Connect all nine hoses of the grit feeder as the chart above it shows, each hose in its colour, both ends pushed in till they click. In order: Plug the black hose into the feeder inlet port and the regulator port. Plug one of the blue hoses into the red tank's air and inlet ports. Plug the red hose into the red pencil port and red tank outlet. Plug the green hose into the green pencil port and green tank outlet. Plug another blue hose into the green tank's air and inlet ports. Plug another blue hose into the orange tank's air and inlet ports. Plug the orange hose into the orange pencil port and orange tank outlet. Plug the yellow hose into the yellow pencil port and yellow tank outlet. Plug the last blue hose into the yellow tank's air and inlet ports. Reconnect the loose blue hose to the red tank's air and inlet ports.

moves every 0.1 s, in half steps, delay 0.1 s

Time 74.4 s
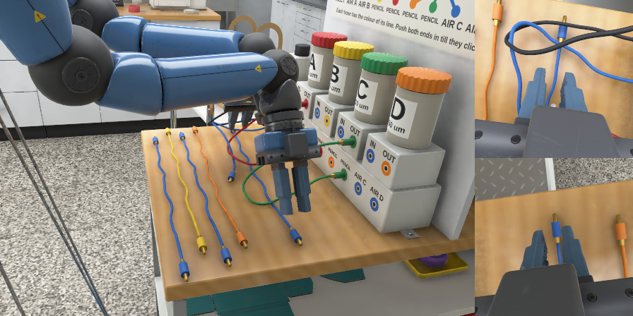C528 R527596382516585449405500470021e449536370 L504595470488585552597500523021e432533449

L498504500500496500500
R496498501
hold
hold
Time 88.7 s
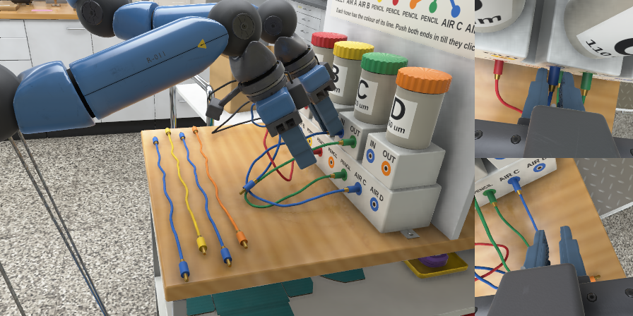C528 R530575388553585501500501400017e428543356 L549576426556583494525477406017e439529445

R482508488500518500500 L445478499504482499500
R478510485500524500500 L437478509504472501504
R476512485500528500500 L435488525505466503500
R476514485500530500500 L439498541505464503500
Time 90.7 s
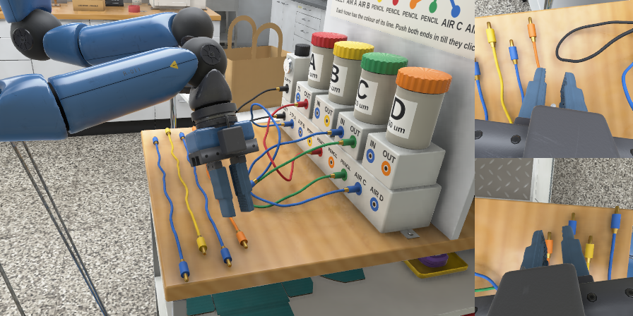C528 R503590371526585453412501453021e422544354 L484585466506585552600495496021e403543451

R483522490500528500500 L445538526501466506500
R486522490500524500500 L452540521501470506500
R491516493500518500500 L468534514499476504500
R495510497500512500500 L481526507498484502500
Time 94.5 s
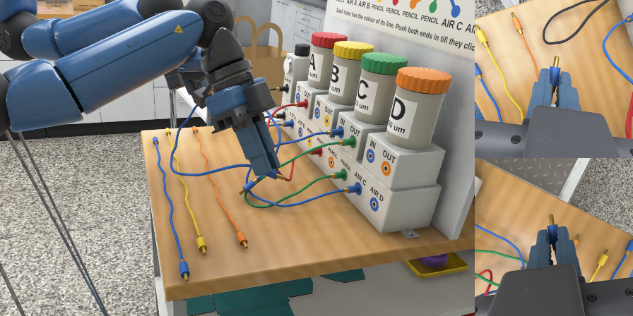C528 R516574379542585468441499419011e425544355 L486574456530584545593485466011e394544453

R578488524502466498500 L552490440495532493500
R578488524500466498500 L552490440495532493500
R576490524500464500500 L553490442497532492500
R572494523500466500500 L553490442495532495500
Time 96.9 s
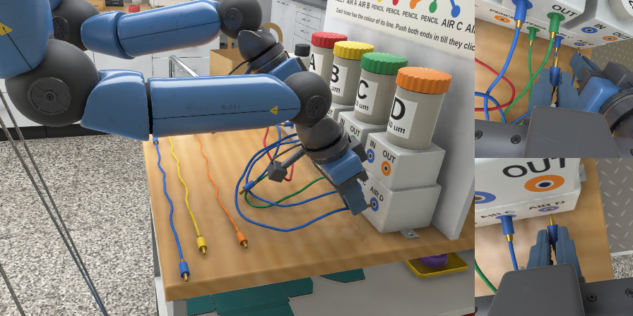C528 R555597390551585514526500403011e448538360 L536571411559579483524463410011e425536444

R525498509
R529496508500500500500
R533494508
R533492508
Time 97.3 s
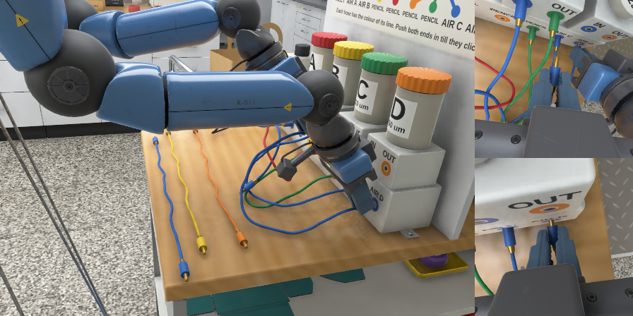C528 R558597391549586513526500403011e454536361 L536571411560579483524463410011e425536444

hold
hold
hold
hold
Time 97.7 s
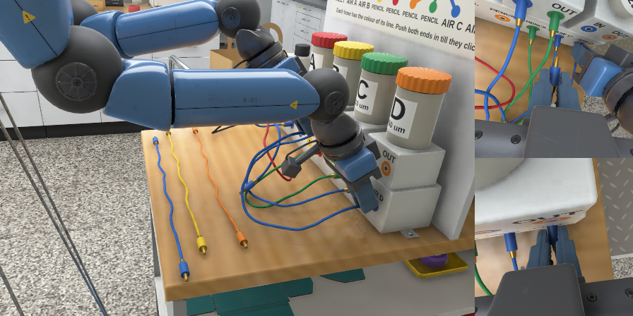C528 R559596391548587513526500403011e455535362 L536571411560579483524463410011e425536444

hold
hold
hold
R512496502
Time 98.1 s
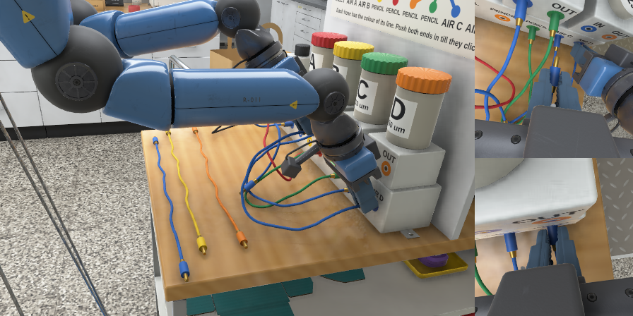C528 R559596391548586513526500403011e456535362 L535571411560579484524463410011e425536444

R504494501501500494510
R502494502501500496506
hold
hold
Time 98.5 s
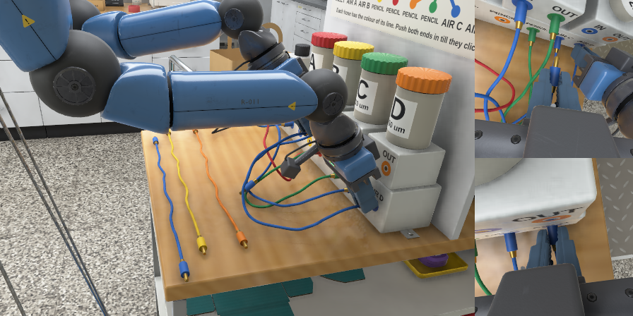C528 R560596391550586514526500403014e454535361 L537572411559579483524463410011e425536444

R498496498
R483486494
R469472492500502498500
R454452488500504498500
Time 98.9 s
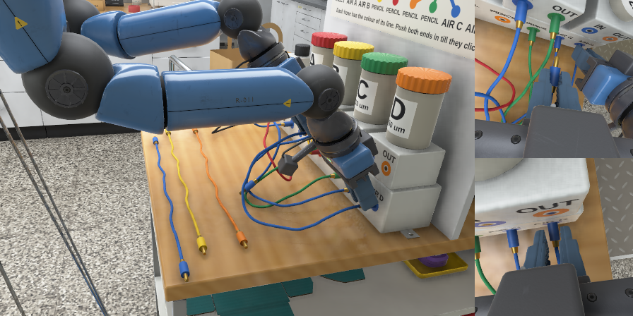C528 R558594391550585514526500403017e452536361 L536571411559579483524463410011e425536444

R443434484500506500500
R435434481500506500500
R428444475500508500500
R420464464500512500500
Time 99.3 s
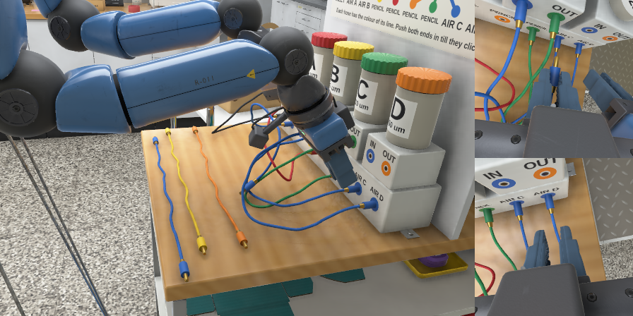C528 R546582387552585512522500403017e440541357 L536571411559579483524463410011e425536444

R413480455500514500500 L501500496
R411490452500514502500 L509500481
R411494452500514502500 L519500463
R413494453500514500500 L529504448
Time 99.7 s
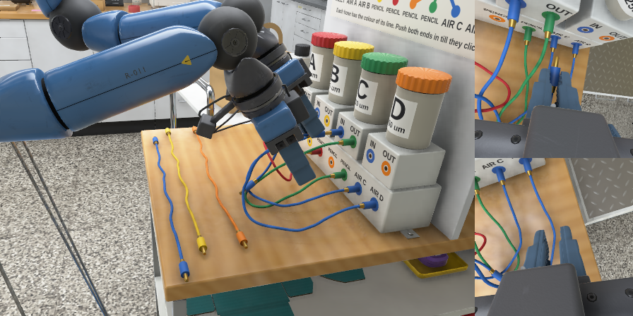C528 R528576379553585507513500401017e422544352 L537572409559579483524463410011e426535443

R419494456500514500500 L539510442
R437496464500510500500 L541522462
R458498475498506500500 L539532487
R480500489 L535524503500500500500
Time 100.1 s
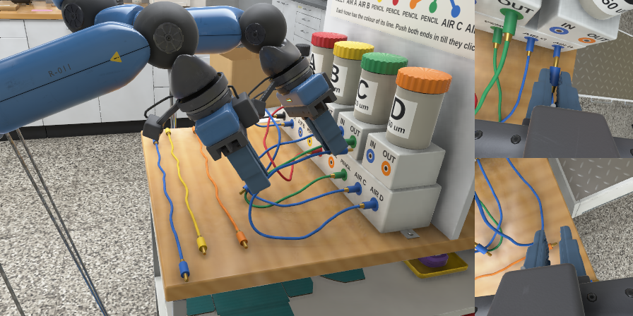C528 R509574368553585502503501400017e404543347 L546575398559579484524463410011e436529437

R494500499500502502500 L532510510
L519502507
R500500502500500500500
R500500500
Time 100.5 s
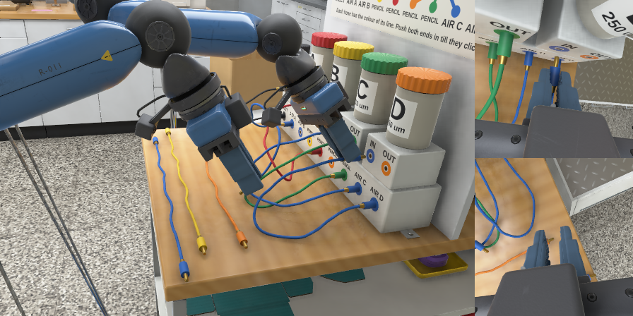C528 R508574368553585501502500400017e402543346 L551578399559579484524463410011e441525436

hold
hold
hold
L508500503
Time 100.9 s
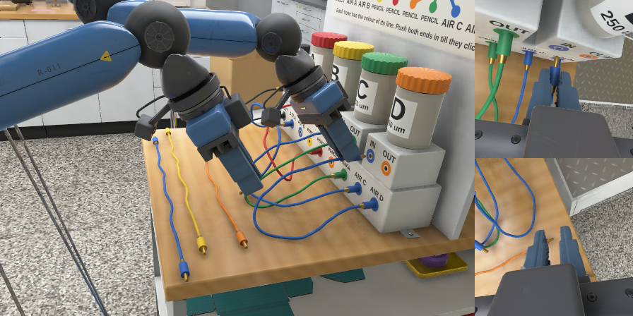C528 R508574368553585501502500400017e402543346 L551578399559579484524463410011e441525436

L519500504498502502500
L523498505
L525496509
L527496508
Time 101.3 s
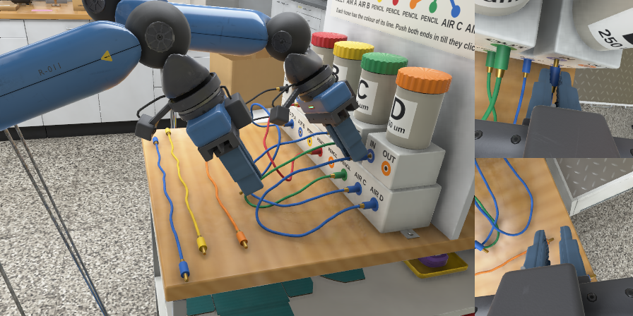C528 R508574368553585501502500400017e402543346 L555578400558580483524463410011e445522436

L531496508
L529496508
L525496507501498496500
hold
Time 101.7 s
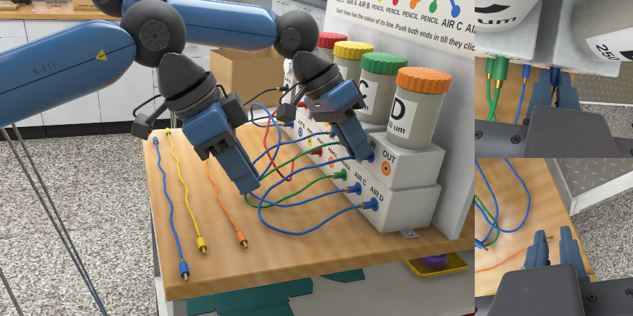C528 R507574368553585501502500400017e402543346 L557578401557580482524463410011e449518435

hold
L510496503
L502496502499498494510
L500496500499498496506
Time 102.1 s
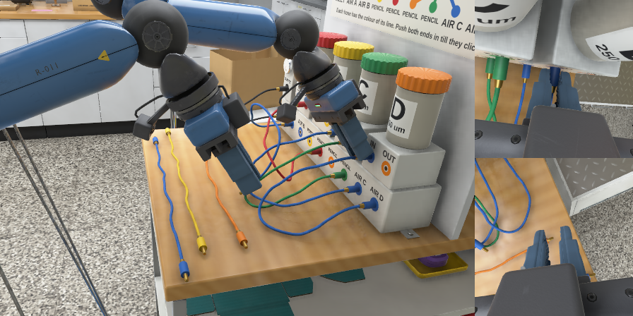C528 R508574368553585501502500400017e402543346 L557578401557580483524464410011e449519435

hold
hold
R498498500500502500504 L496496499
R498502500500506500500 L481488495502498498500
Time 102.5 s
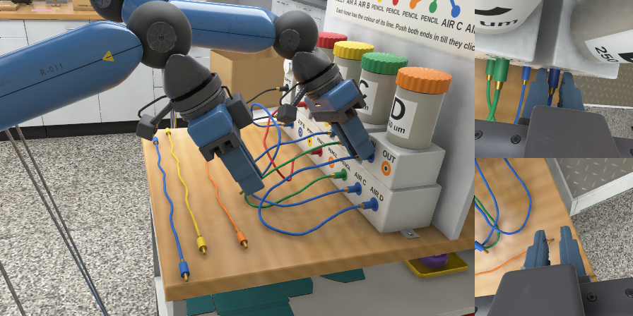C528 R508574368553585501502500400017e402543346 L557577401558580483524463410017e448520436

R499506504500512500500 L463480495502494498500
R499510506500518500500 L440478504504484501500
R499512508500524500500 L428478520506472503504
R497514510500528500500 L430488546506466503500
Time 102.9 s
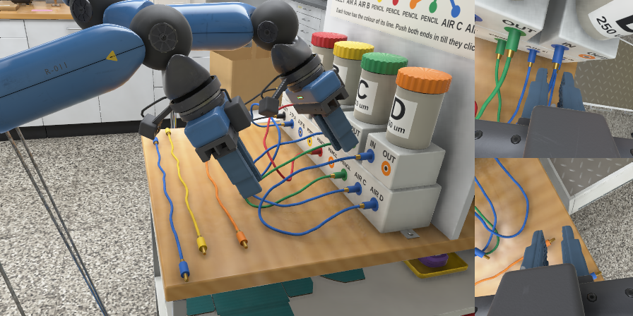C528 R508576369552585495490500400021e403543346 L547573401559580490532465412017e439526436

R497514510500528500500 L439498571507464505500
R497516510500530500500 L446506580507462507500
R497516510500530500500 L449508584507462507500
R497516510500530500500 L447506584507464507500
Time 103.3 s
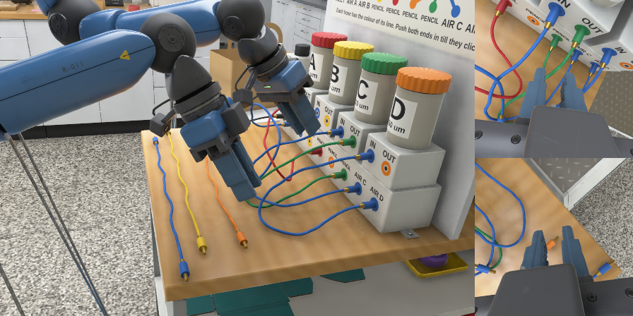C528 R507580371550585483468500405021e407543346 L534572416556582510556471423021e428534439

R497516510500530500500 L445504584507464507500
R497514510500530500500 L445504584507462507500
R495514511500530500500 L445504584507462507500
R495516511500528500500 L445506584509464507500
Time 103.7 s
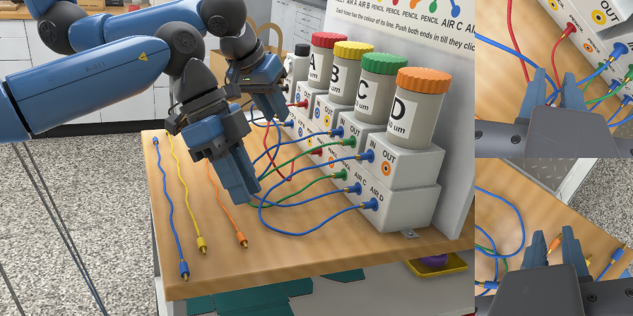C528 R507583373545585472447500415021e412544348 L522573434547584528577477440021e420538443

R495516511500528502500 L443506583507464507500
R495516511500530500500 L442510581505462507500
R495516511500530500500 L440514579505462509500
R495516511500530500500 L438520575505464509500
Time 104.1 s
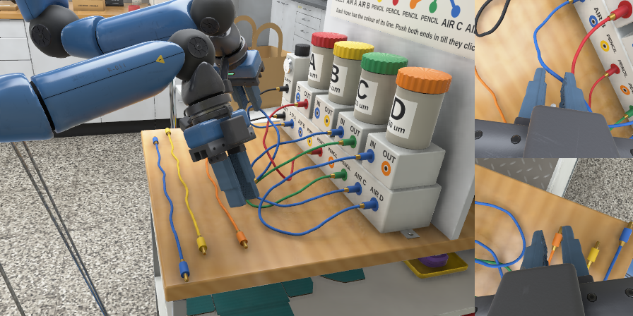C528 R506587376538585463429500429021e418544351 L509575452533584543591484462021e415540447

R495514511500530500500 L437526571503464510500
R495516511500528502500 L436530567503464508500
R497516508500528502500 L434530565503464508500
R499516506500530500500 L432532566501464510500
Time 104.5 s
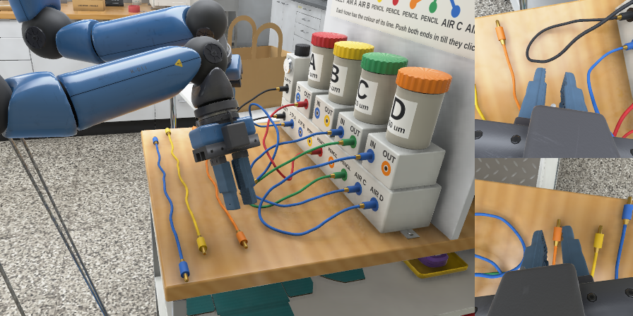C528 R505590378529585456417500445021e424544356 L497580466517585550598490485021e409542451

R499518504500530500500 L436534561501464510500
R501518504502528500500 L443538552501466510500
R501514504502524500500 L451542543501468508500
R500510502500518500500 L469542522501474506500
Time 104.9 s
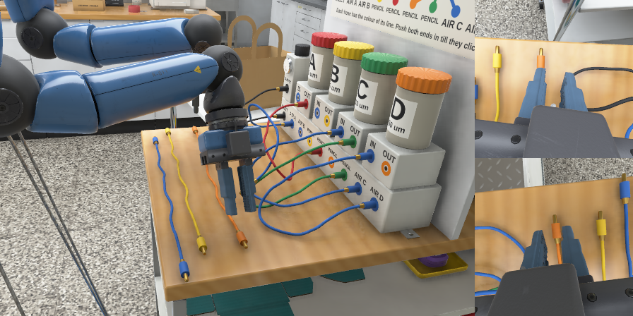C528 R505595379517585450405500467021e430543360 L481589481494585553599498515021e405543454

R500506502500512500500 L485538506499484504500
R498504500500506500500 L496520499500492502500
L500504498
hold
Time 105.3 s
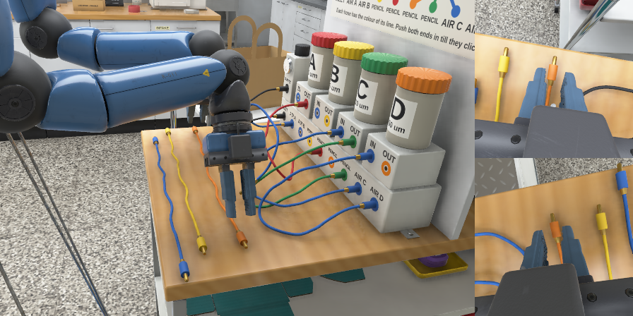C528 R505596379513585449403500475021e432542362 L478596482486584552597500526021e406542454

hold
R501518494500494500500 L499520506498502498500
R505538489500490500500 L498540512
R503538492500492500500 L497540508
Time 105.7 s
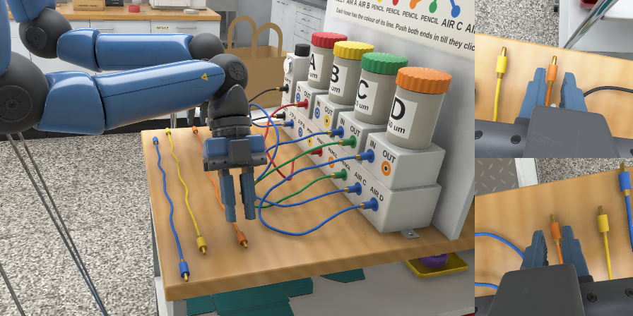C528 R505599378515585449404500472021e432542362 L478599483487585551597500525021e406542454

R500528498 L500528502
R500518500 L500518500
R500508500 L500510500
hold
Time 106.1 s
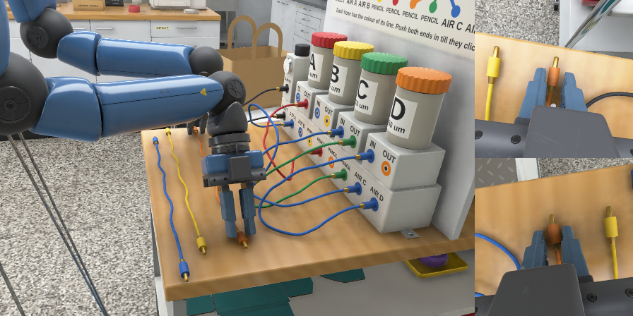C528 R505604378516585449405500470021e432542361 L478604484487585551597500525021e406542455

hold
R500500500500500500479 L500502500500500500479
hold
hold
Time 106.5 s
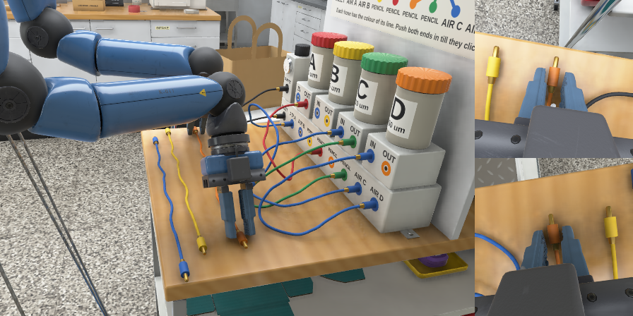C528 R505605378516585450405500470021e432542361 L478605484487585551597500525019e407542455

L500502500
hold
hold
hold
hold
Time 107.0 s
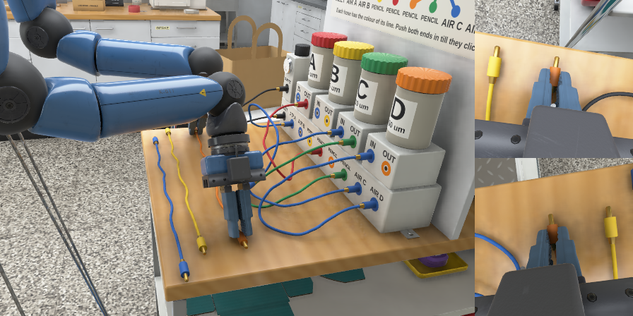C528 R505605378516585449405500470011e432542361 L478605484487585551597500525011e407542455

R498492502500494500500 L499482496500508498500
R496482503500488500500 L499460490500518498500
R495472505502482500500 L504438487502526498500
R495464507502476498500 L508424485501532496500
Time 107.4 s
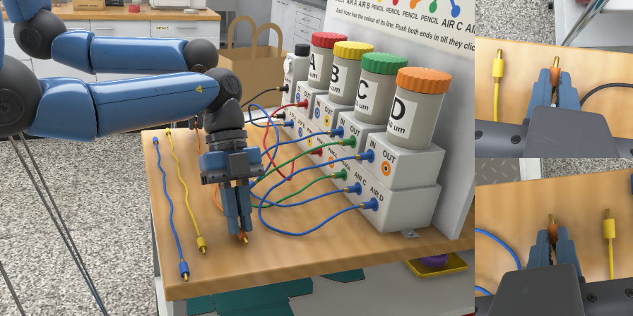C528 R505602378519585451407500464011e430543360 L478599483493585552599499516011e403543454

R495460507502474498500 L516418482501536496500
R499456508502472498500 L521420479499536496500
R503458510500472498500 L532434471499536496500
R506458511500472498500 L542450464499536496500
